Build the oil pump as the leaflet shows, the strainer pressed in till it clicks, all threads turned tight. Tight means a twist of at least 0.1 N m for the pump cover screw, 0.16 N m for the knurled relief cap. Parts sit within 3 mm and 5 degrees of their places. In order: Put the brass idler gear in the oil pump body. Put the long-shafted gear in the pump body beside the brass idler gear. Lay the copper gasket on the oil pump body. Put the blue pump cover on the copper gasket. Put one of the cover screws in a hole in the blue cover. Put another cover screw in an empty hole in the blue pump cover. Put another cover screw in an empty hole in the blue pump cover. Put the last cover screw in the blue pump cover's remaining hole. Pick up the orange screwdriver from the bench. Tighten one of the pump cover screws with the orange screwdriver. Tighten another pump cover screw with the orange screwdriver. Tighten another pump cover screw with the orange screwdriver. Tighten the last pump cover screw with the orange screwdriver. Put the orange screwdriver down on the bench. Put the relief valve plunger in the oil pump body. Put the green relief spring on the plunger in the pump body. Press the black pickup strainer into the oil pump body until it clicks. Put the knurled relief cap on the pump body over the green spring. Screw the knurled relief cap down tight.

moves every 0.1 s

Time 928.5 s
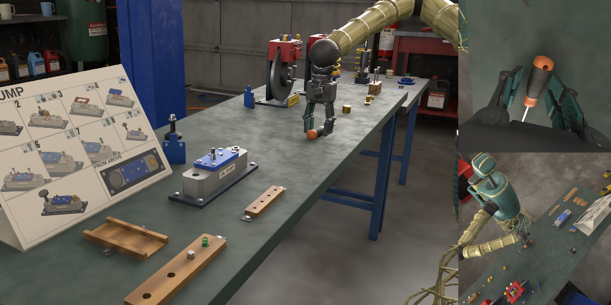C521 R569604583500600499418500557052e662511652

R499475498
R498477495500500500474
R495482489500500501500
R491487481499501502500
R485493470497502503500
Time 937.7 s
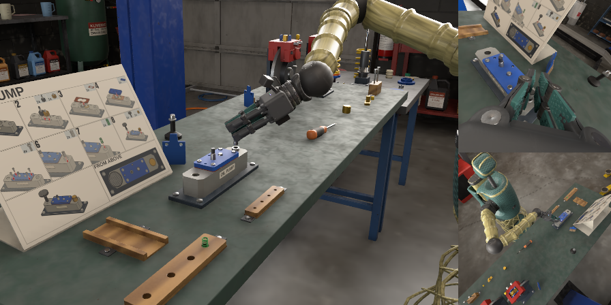C521 R504584514415553492491501600011e599516623

hold
hold
R500500500
R500501500
R500503500501501500500
R500504499
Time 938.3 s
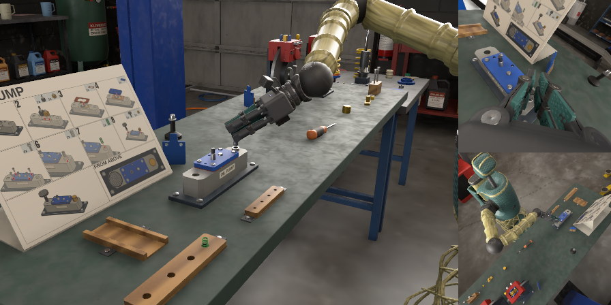C521 R504584514415553492491501600011e599516623

R500504499
R500503500
R500503500
R500503500
R500503500
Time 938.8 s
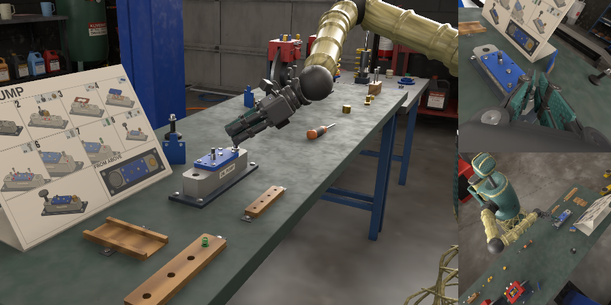C521 R503586514415553493492500600011e598517623

R500503500
R500503500
R500503500
R500503500
hold
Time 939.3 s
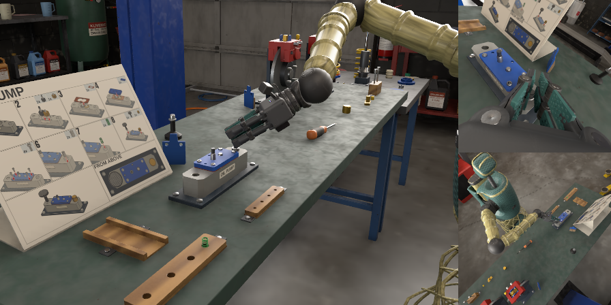C521 R503588514415553493492500600011e597518623

hold
R500500499
hold
R500500500500500500510
hold
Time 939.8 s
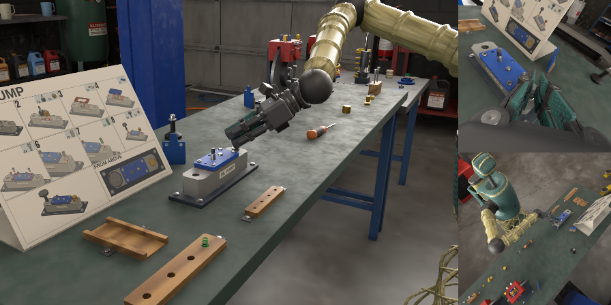C521 R503588514415553493492500600017e597518623

hold
hold
hold
hold
R500490499
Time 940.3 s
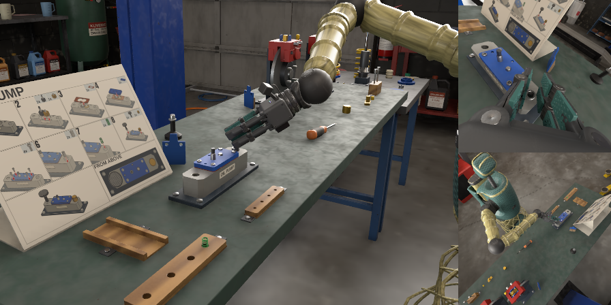C521 R503588514415553493492500600021e597518623

R500481497500500500505
R500480492
R498485485500499500500
R496493474500498500500
R495501463500496500500
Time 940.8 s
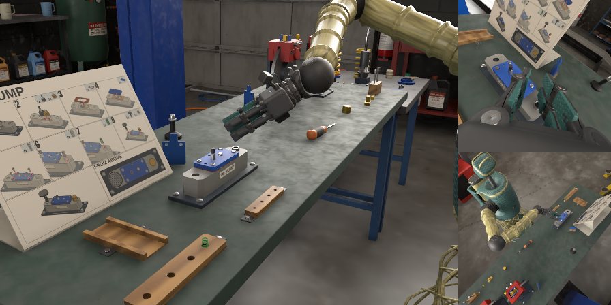C521 R502581506416553491489500599026e595513618

R494506453500495500500
R494507447500495500500
R494506445500495500500
R494506445500494500500
R493506446500494500500
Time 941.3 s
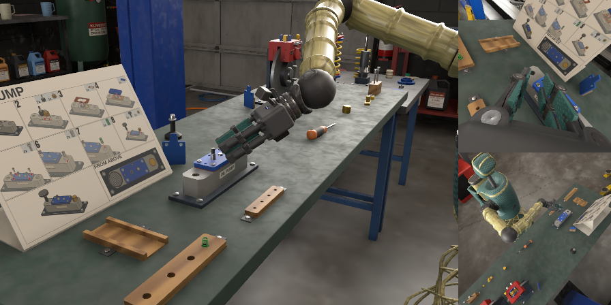C521 R499584478417553483480500598026e579514599

R493506446500494500500
R494506445499494500500
R494506445499494500500e477506457
R494506446500494500500
R494506446500494500500
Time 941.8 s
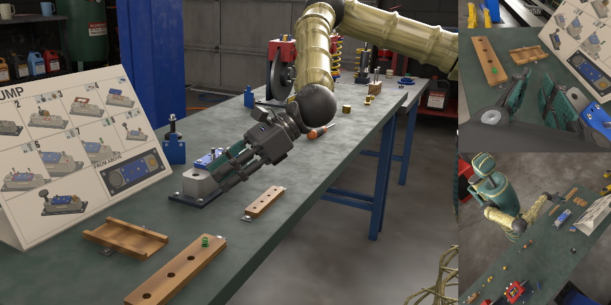C521 R496587451419554475471500596026e566517577

R494507446500495500500
R494507448500495500500
R495506455500495500500
R496506464499496500500
R497509475
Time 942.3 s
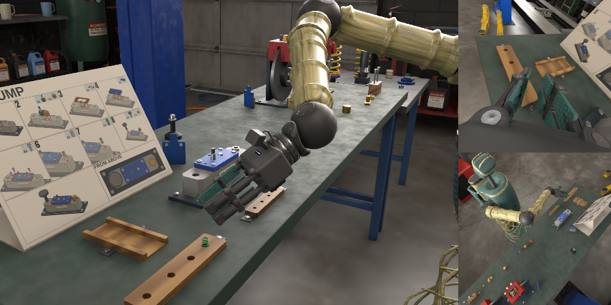C521 R493592424422554468462501593026e558521556

R498512484
R499508493500499501500
R500503498
hold
hold
hold
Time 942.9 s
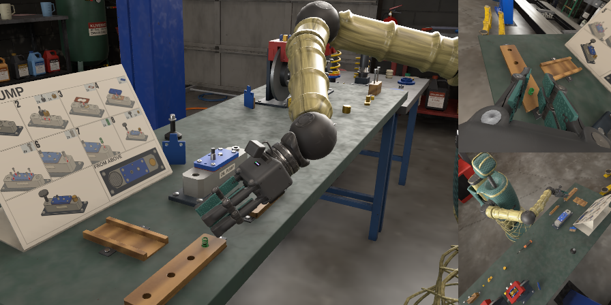C521 R493595421422554467462501592026e557525552

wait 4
R496505499
R492511498
R491514497
R492511497
R496506498
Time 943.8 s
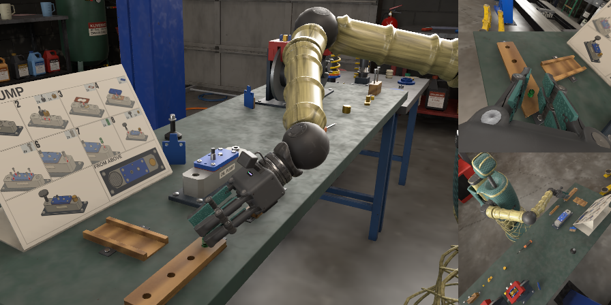C521 R489599420422554467462501592026e556529551

hold
hold
R501500500500500500482
hold
hold
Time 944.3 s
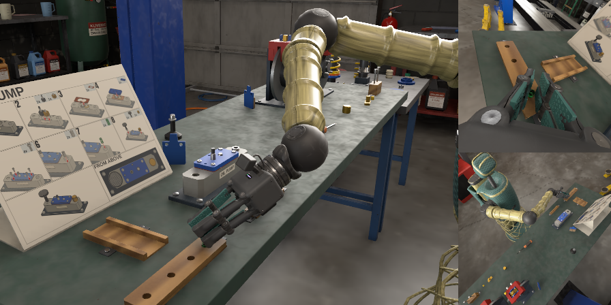C521 R489600420422554467462501592011e555529550

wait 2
R500500500500500500497
R500500500500500500497
R500500500500500500497
R500500499500500500497
R500500499500500500497
R500500500500500500497
R500498500500500500497
R500494500500500500497
R500491500
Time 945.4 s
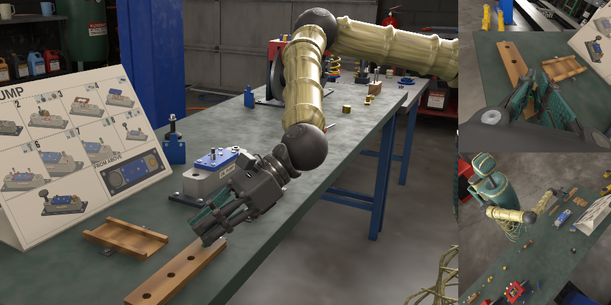C521 R489599420422554467462501592010e556528550

R500491500
R500490504500500500497e503488502
R501486510500501500497e505485508
R504484520500502500497
R506488531500503500497
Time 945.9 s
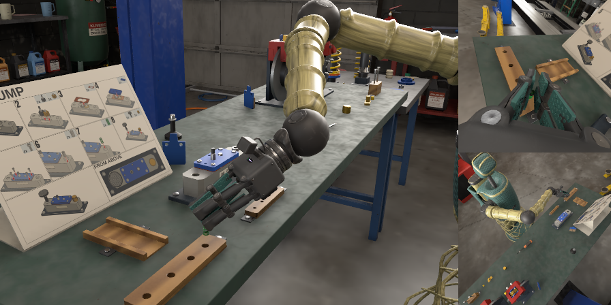C521 R490593424422554468463501593010e558523554

R506490540500503500497
R507490546500504500500
R508490549501505500500
R508491550501505499500
R508491550500506499500
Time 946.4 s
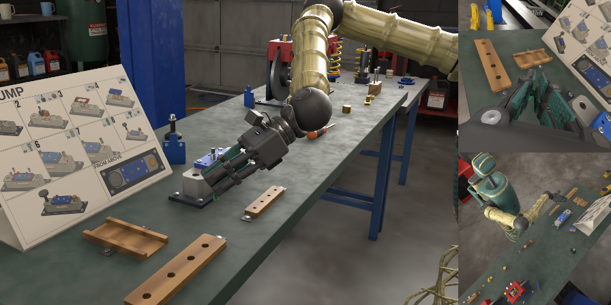C521 R493588446420553474469500595010e565517574

R508490550500506500500
R508490550500505500500
R508491550501505500500
R508491550501505500500
R508490550500505500500
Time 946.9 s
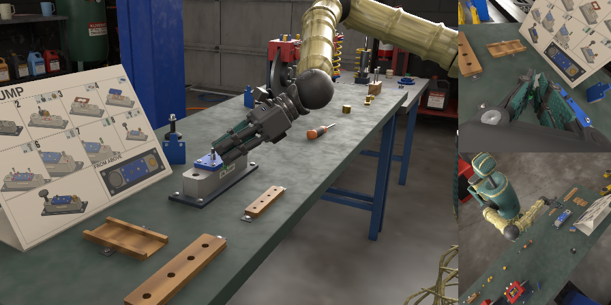C521 R498582476417553482479500598010e577513596

R508490550500506500497
R508490550500506499497
R508491548500505499500
R507493546500505500500
R507499540501504500497
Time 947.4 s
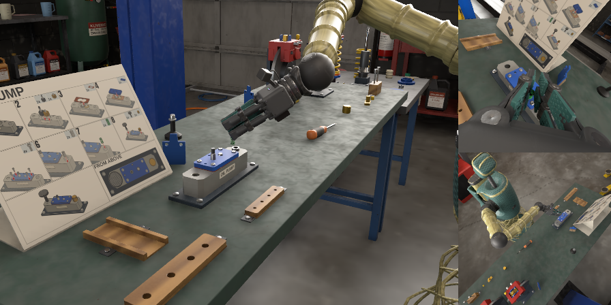C521 R502578500416554489487501599010e593510615

R505506532501503500497
R504512523500502500497
R502515517500501500497
R501512510500500500497
R501506503500500500497
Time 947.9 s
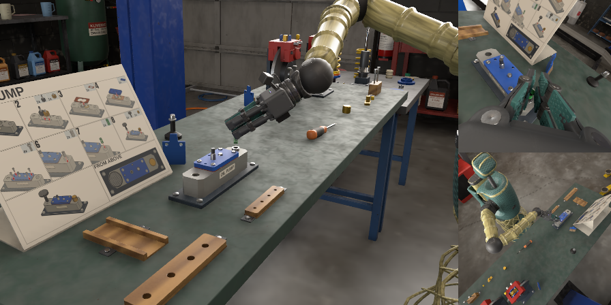C521 R504583514416553492491500600010e599514623

R501501500500500500497
R500500499500500500497
R500500500500500500497
R500501499
R500502499501500500497
R499504499501500500497
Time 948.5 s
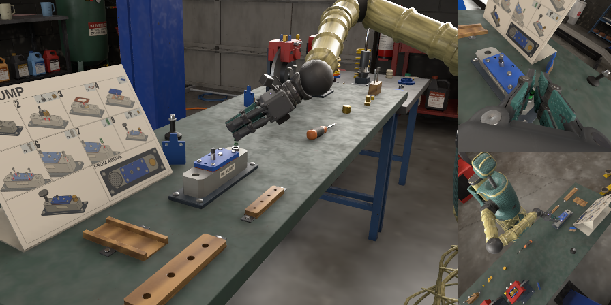C521 R504584514416553492491500600010e599515623

R499504500500500500497
R500504500500500500497
R501503500500500500497
R500503500
R500503500500500500497
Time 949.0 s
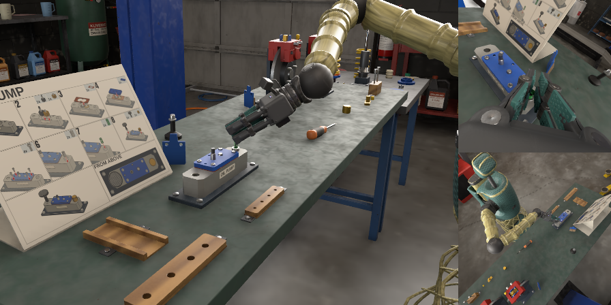C521 R504586514416553492491500600010e598516623

R500504500
R500504499500500500497
R500503499
R500503500500500500497
R500503500500500500497
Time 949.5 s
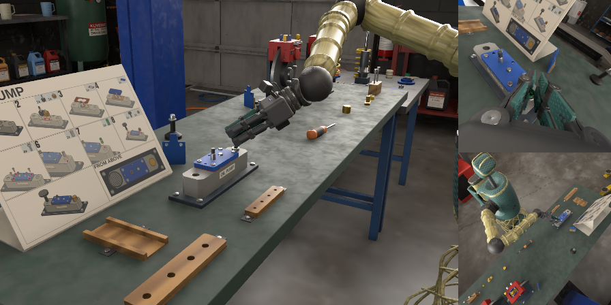C521 R504587514416553492491500600010e598517623

hold
R500500500500500500497
hold
hold
R500500499500500500510
hold
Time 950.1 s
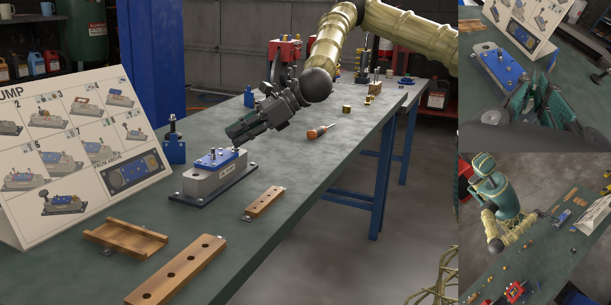C521 R504588514416553492491500600011e598518623

hold
hold
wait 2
R500490501
R499482502500500500540
R497480506500501500540
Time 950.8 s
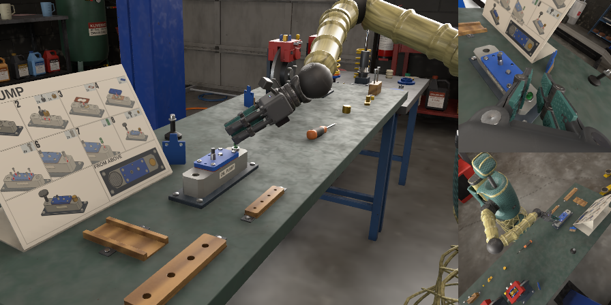C521 R503584515416553492491500600021e599515623

R494486511500501500540
R489495521500501500538
R485504530
R481509539500502500500
R478511545500503500500
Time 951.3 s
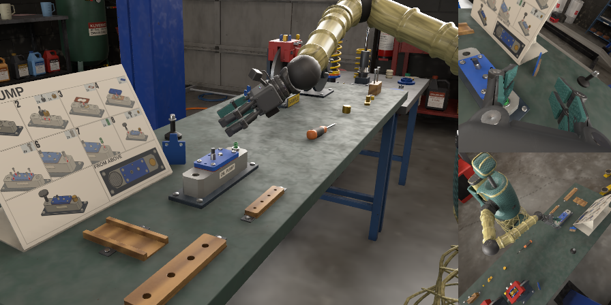C521 R497583528416553494493500600072e605515628

R477512547500503500500
R477513547500503501500
R476512546500503501500
R476512547500503500500
R477512547500503500500
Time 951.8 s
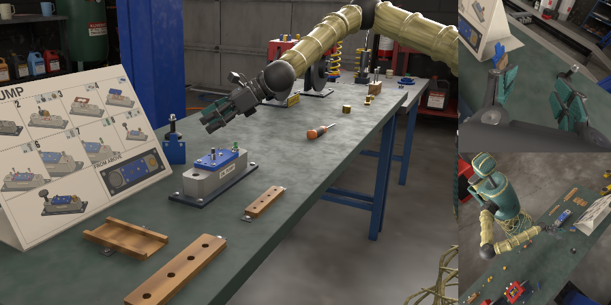C521 R485589550415553498498500600072e612521635

R477511547500503501500
R478511546
R480511542500502500500
R484508532500502500500
R489505522501502500500
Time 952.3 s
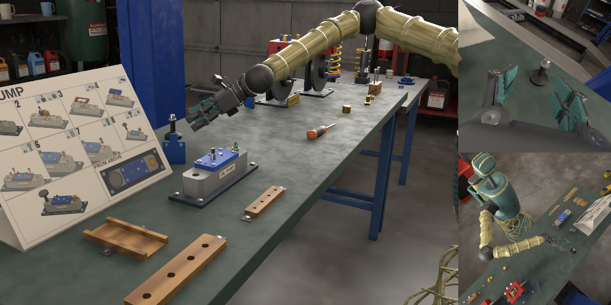C521 R472595575415553502502501600072e615526638

R495502511
hold
R500500499
hold
hold
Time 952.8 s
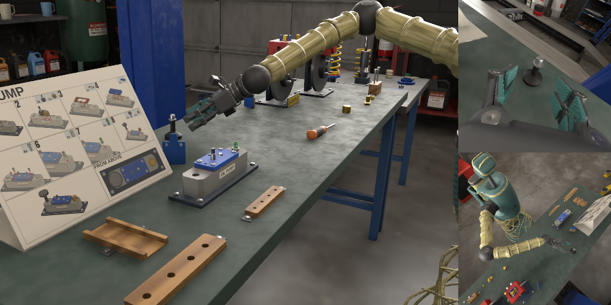C521 R471596578415553503504500600072e615526638

hold
R500499499
hold
R500499499
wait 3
R491504500499500501500
R483508500
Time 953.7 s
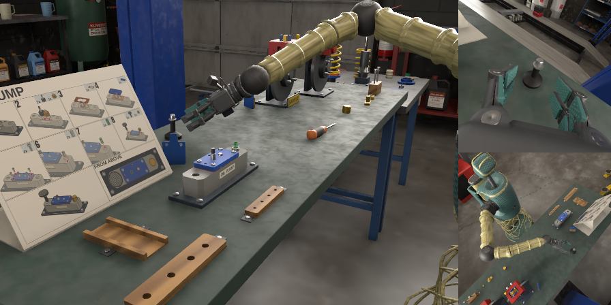C521 R469596578415552503504500600072e614527638

R480511499
R481510499
R482510501
R482510501
R483509500
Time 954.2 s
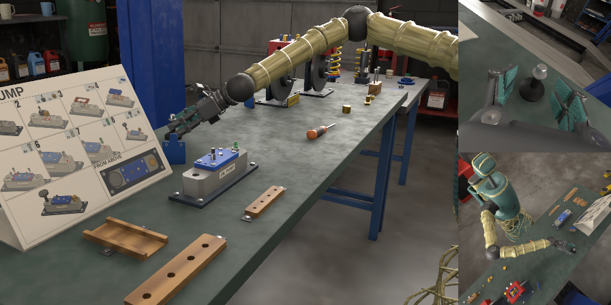C521 R459602578415552503503501600072e606531633

R486508500
R492504500
hold
hold
R500499499500500500475
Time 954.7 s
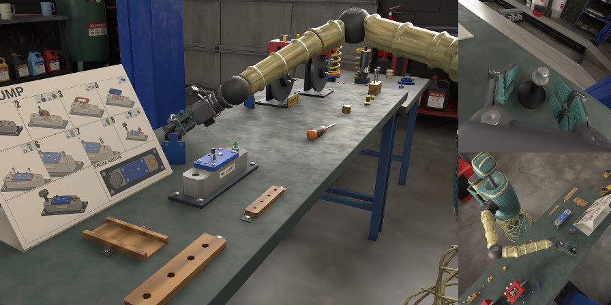C521 R455604578415552503504501600072e603532631

R500500499
hold
hold
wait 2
R500500500500500500490
hold
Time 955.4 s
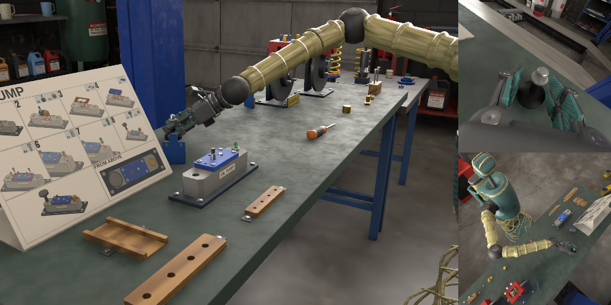C521 R455604578415552503503501600053e603532631

R500500501
hold
hold
hold
R501491499
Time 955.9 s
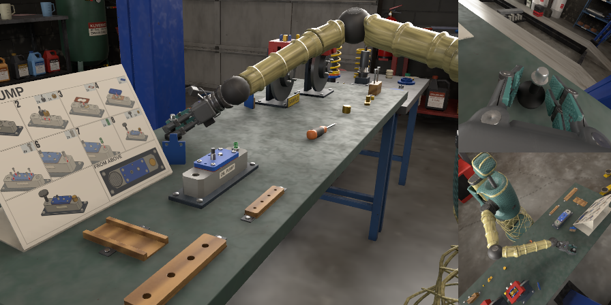C521 R455604579415553503504501600053e603532631

R502483498
R506480494500500497500
R510486490500500492500
R511492489501499487500
R511497489501499483500
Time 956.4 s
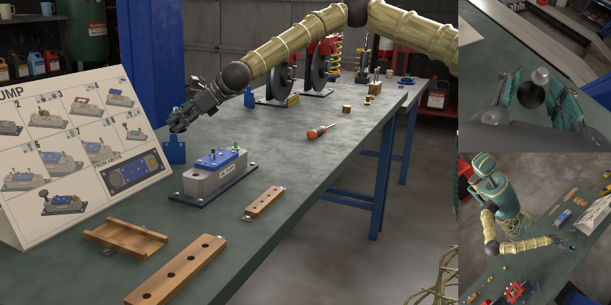C521 R459598575422563502503500600053e603519628

R511499489500500481500
R512499488500500481500
R513500488500499481500e490486484
R513501489500499480500e490496489
R513501488500499480500
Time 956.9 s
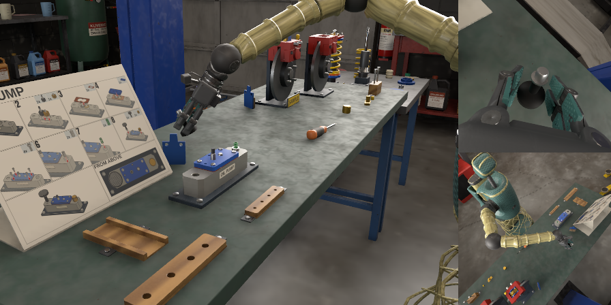C521 R466598569449586502501499600053e598506617

R512501487500499480500
R512501487500499481500
R513501488500499481500
R514501488500498480500
R513501488500498480500
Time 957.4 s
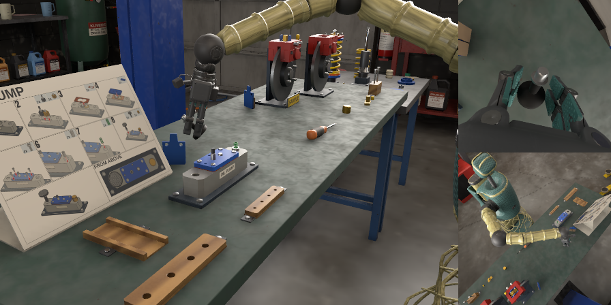C521 R473598564478598501498498600053e590508610

R512501487500499480500
R513501488501499480500
R513501488501499480500
R513500488500499481500
R513500488500499481500
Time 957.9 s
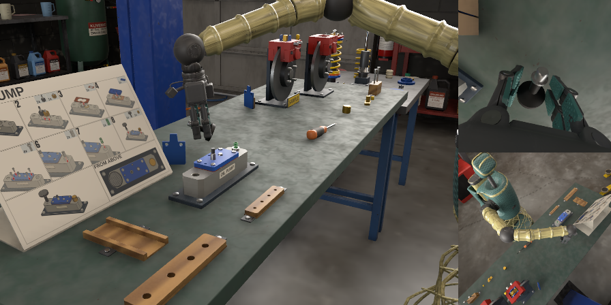C521 R480599558514599502496499600053e580511600

R513501489501499481500
R513502488501499480500
R513503488501499482500
R512509489500499487500
R511512491500500492500
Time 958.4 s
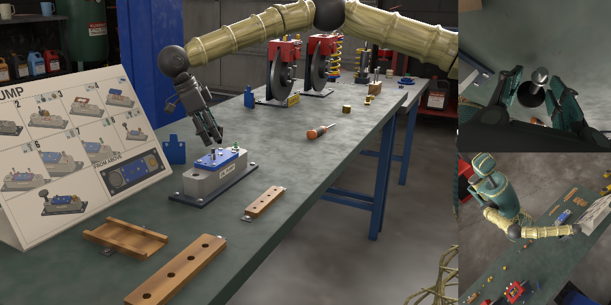C521 R487601551544590503493500600053e571518589

R507509495500500496500
hold
hold
R500499499
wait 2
R500500500
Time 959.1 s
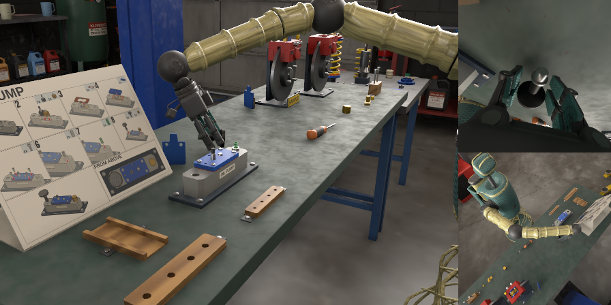C521 R488603550546589503493500600053e570520589

R500503500
R500505499
R500505499
R500504499
R500504499
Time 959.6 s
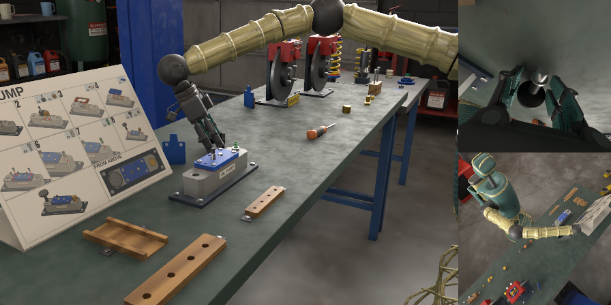C521 R488605550546589503493500600053e570521588

R500505499
R500505500500500499500
R500500500500500500500
hold
hold
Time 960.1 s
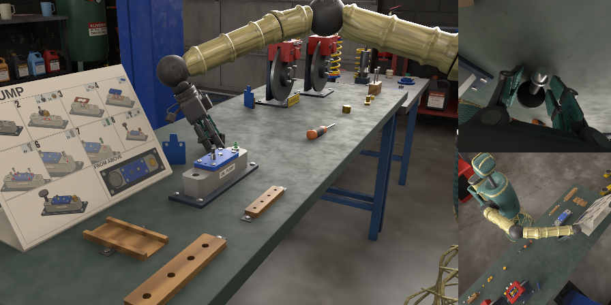C521 R488605550547588503493500600053e570521588

hold
hold
hold
R500500500500500500521
hold
hold
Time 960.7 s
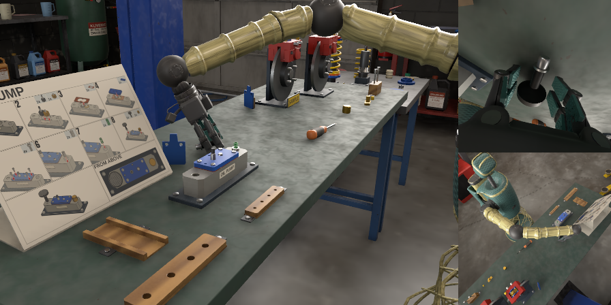C521 R488605550547588503493500600063e570522588

hold
hold
hold
hold
R500487500500500502500
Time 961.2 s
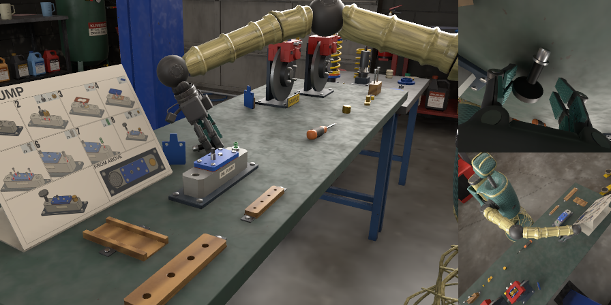C521 R488605550547588503493500600074e570522588

R501475500500500504503
R502471500499500510500
R503478500499500515500
R503485501499500518500
R504492500498500519500
